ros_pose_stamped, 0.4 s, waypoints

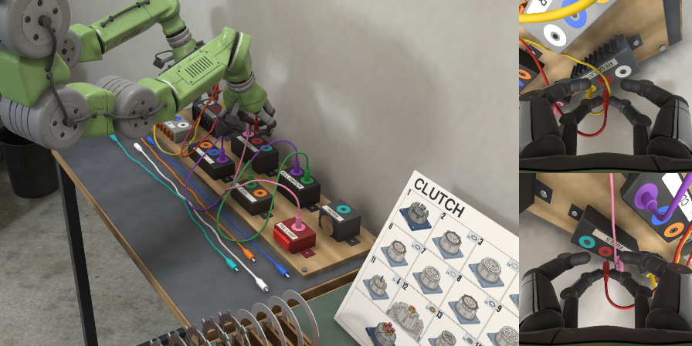R 626 40 107, 35 22 -91, -61 79 -4, 36, tips 18 -26 131, 18 26 130, -18 12 144, -18 -11 144. L 627 263 102, 34 -22 -91, 60 80 3, 36, tips 18 26 131, 18 -26 130, -18 -10 144, -18 12 145. Base. Camera -161 -1246 904, 45 72 -52, 85 -53 1
right_pose: {position: {x: 0.6262, y: 0.0401, z: 0.1065}, orientation: {x: -0.317, y: 0.924, z: 0.050, w: 0.207}}
right_gripper: {position: 0.0364}
right_thumb: {thumb_x: 0.0184, thumb_y: -0.0263, thumb_z: 0.1307}
right_index: {index_x: 0.0184, index_y: 0.0261, index_z: 0.1303}
right_middle: {middle_x: -0.0184, middle_y: 0.0117, middle_z: 0.1444}
right_ring: {ring_x: -0.0184, ring_y: -0.0108, ring_z: 0.1444}
left_pose: {position: {x: 0.6272, y: 0.2630, z: 0.1020}, orientation: {x: 0.314, y: 0.927, z: -0.054, w: 0.200}}
left_gripper: {position: 0.0364}
left_thumb: {thumb_x: 0.0184, thumb_y: 0.0263, thumb_z: 0.1308}
left_index: {index_x: 0.0184, index_y: -0.0261, index_z: 0.1301}
left_middle: {middle_x: -0.0184, middle_y: -0.0104, middle_z: 0.1445}
left_ring: {ring_x: -0.0184, ring_y: 0.0121, ring_z: 0.1449}
base: {forward: 0.0000, left: 0.0000, turn_left: 0.000}

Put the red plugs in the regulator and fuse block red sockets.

right_pose: {position: {x: 0.6261, y: 0.0386, z: 0.1054}, orientation: {x: -0.317, y: 0.924, z: 0.050, w: 0.207}}
right_thumb: {thumb_x: 0.0184, thumb_y: -0.0256, thumb_z: 0.1299}
right_index: {index_x: 0.0184, index_y: 0.0260, index_z: 0.1313}
right_middle: {middle_x: -0.0194, middle_y: -0.0004, middle_z: 0.1393}
right_ring: {ring_x: -0.0184, ring_y: 0.0020, ring_z: 0.1386}
left_pose: {position: {x: 0.6272, y: 0.2617, z: 0.1021}, orientation: {x: 0.314, y: 0.927, z: -0.054, w: 0.200}}
left_gripper: {position: 0.0367}
left_thumb: {thumb_x: 0.0184, thumb_y: 0.0262, thumb_z: 0.1308}
left_index: {index_x: 0.0184, index_y: -0.0263, index_z: 0.1302}
left_middle: {middle_x: -0.0194, middle_y: 0.0011, middle_z: 0.1397}
left_ring: {ring_x: -0.0214, ring_y: 0.0001, ring_z: 0.1399}
